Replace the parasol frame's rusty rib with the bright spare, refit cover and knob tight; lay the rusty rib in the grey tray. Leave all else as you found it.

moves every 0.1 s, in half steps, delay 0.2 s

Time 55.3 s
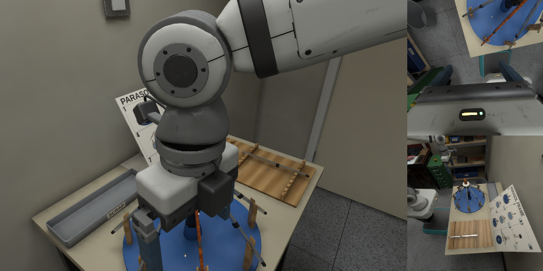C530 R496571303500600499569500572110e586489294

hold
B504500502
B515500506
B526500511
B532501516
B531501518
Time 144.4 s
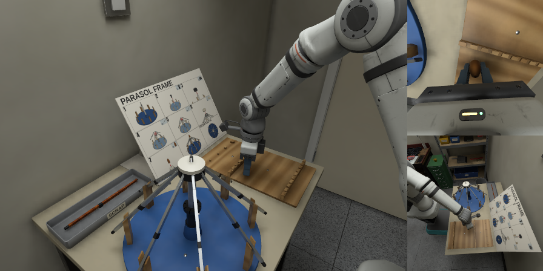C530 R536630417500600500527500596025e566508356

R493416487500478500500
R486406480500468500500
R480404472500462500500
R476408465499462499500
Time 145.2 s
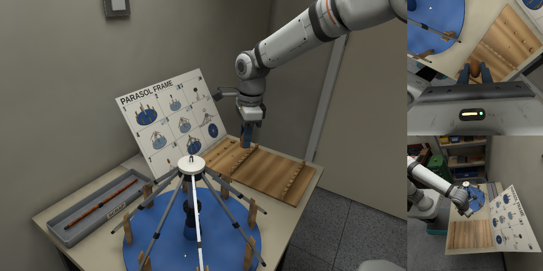C530 R528595406500600500484500599025e573495335

R456432437500462500500
R453438434500462500500
R450444431499462499500
R447448428497462500500
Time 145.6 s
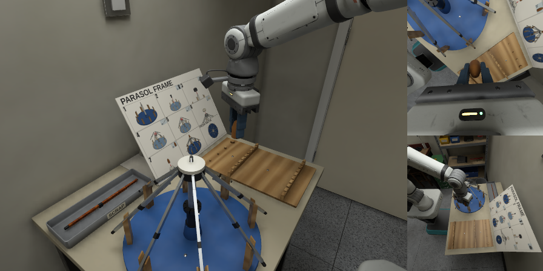C530 R519581393500600501457499590025e575492325

R446452424499462501500
R444456423499462501500
R443462421500462500500
R441470420500464500500
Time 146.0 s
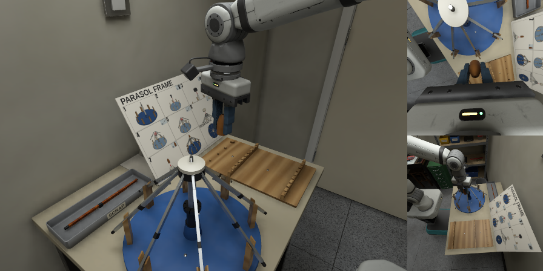C530 R506569375500600500431500572025e576490317

R444482423499468501500
R450496431499472501500
R464514451499482499500
R479524470500492500500
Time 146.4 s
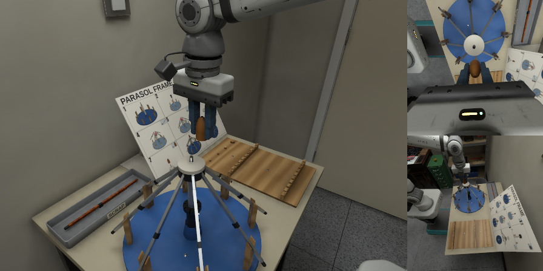C530 R496566361500600500418500557025e574490314

R490524487
R497516497
R500510500
R501506501
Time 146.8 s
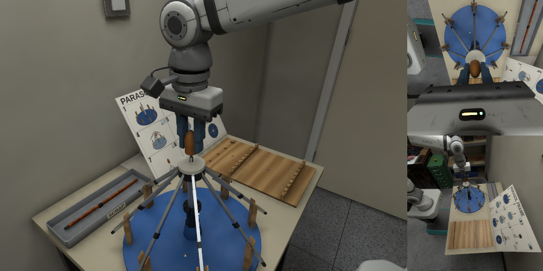C530 R493570357500600500416500554025e573490313

hold
R500500500
hold
R500500500
R500502500
R500508500
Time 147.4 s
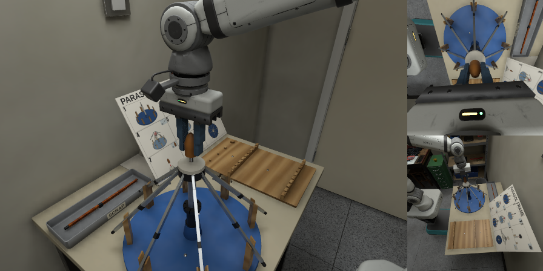C530 R493571357500600500416500554025e572490313

R500512500
R500514500
R500514500
R500516500
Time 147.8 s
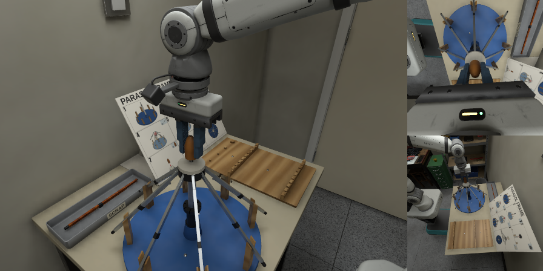C530 R493573357500600500416500554025e572490314

hold
R500508497
hold
hold
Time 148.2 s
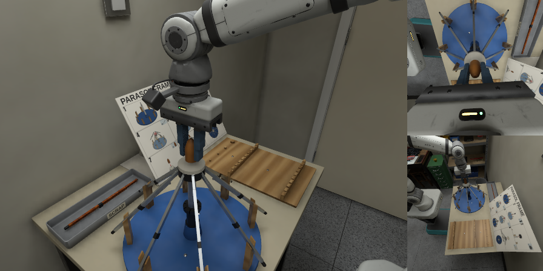C530 R493575357500600501416500554025e572490314

R500504497497544500500
R500504497499588501500
R500504497499608501500
R500504497499610501500
R500504497499610501500
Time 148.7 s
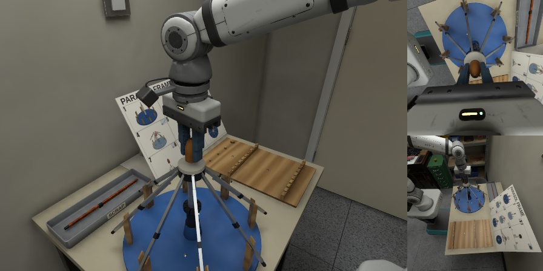C530 R493575357500600500443500582025e571490314

R500504497499610501500
R499504499500612503500
R499504499500612503500
R499504499501610501500
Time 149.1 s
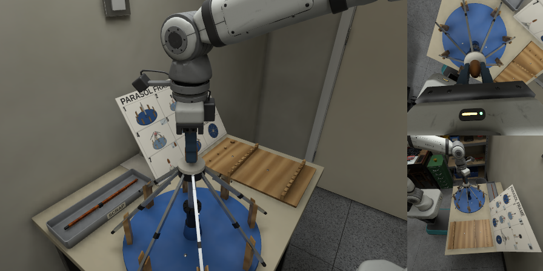C530 R493575357500600500518500598025e571490314

R499502499500610500500
R499502499500612503500
R499502499501612501500
R499502499500610500500
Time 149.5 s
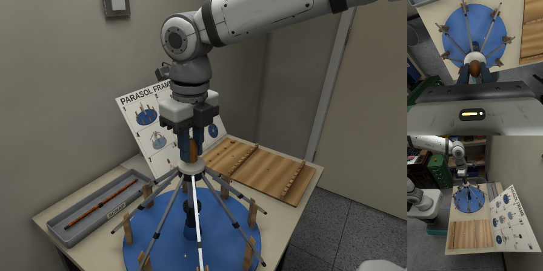C530 R493575357500600500583500556025e571490314

R500502500500610503500
R500502500501610501500
R500502500500612500500
R501502499501612501500
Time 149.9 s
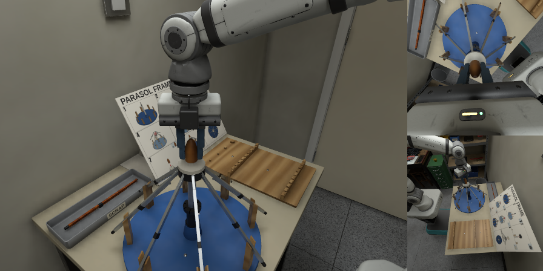C530 R493575357500600500598500480025e571491314

R501502499501610501500
R501502499501610501500
R501502499501610501500
R501502499501610501500
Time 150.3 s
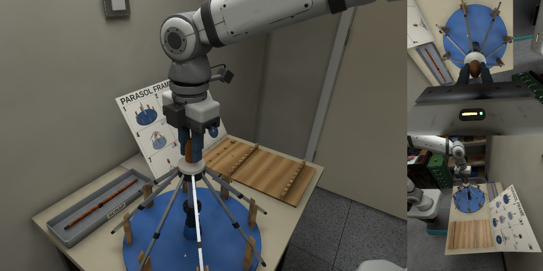C530 R493575357501600500554500416025e571491314

R501502499501604501500
R501502499501572501500
R501502499501534501510
R501502499501512501500
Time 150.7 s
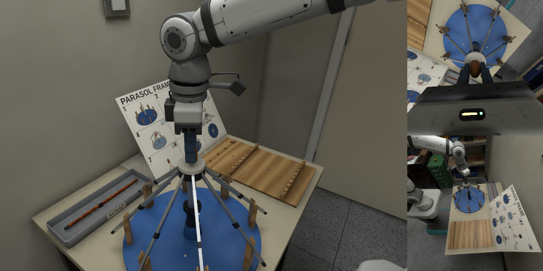C530 R493575357500600500483500402025e571491314

hold
hold
R500498500500492500500
R500498500500454500500
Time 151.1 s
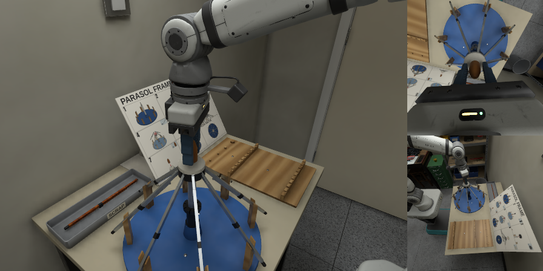C530 R493575357500600500474500403035e571490314

R500500500500412500500
R500500500500390497500
R500500500500388497500
R499500501500386500500
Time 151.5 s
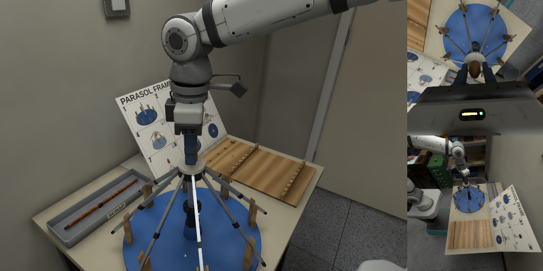C530 R493575357500600500516500401035e571490314

R500500500500386500500
R500500500500386500500
R499500499499386499500
R500500500499386499500
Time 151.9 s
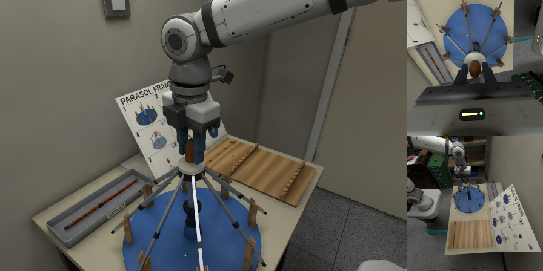C530 R493575357500600500589500453035e571490314

R500500500500386500500
R500500500500386500500
R500498500501386499500
R500500500501386499500
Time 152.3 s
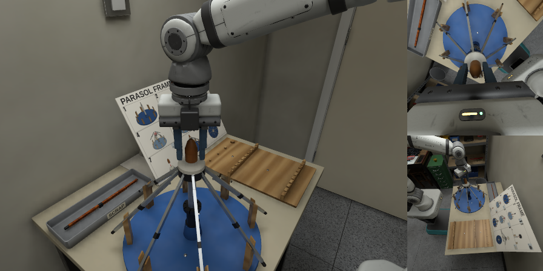C530 R493575357500600500597500524035e571490314

R501500499499386499500
R500500500499388499500
R500500500500388500500
R500500500500386500500
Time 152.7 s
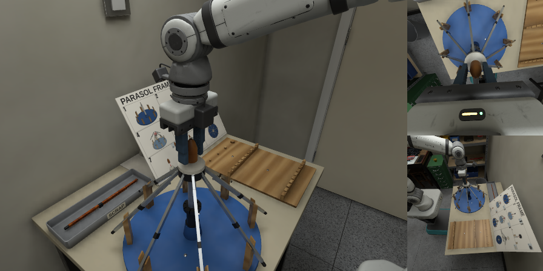C530 R493575357500600500539500592035e571491314

R500498500500386500500
R500500500501386499500
R500500500501386499500
R500500500500386500500
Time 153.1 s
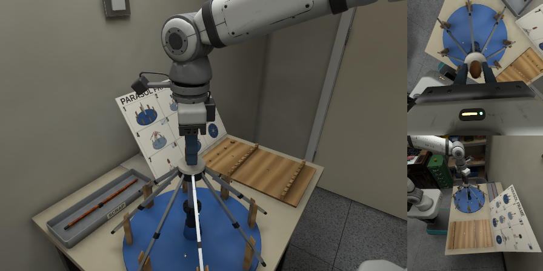C530 R493575357500600500469500595035e571490314

R500500500499386499500
R501500499499386499500
R500498500500386500500
R501500501500386500500
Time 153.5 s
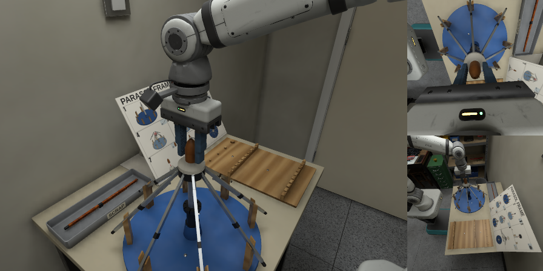C530 R493575357500600500409500541035e571491314

R500500500500386500500
R500500500500386500500
R500498500500394500477
R500500500500428500500
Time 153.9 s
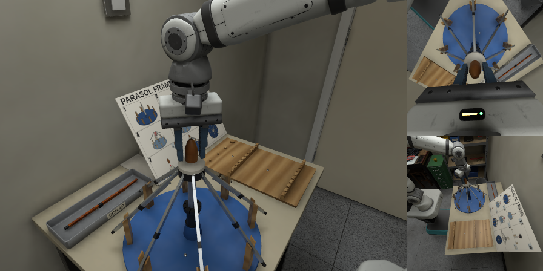C530 R493575357500600499408500461035e571491314

R500500500500466500500
R500500500500490500500
hold
hold
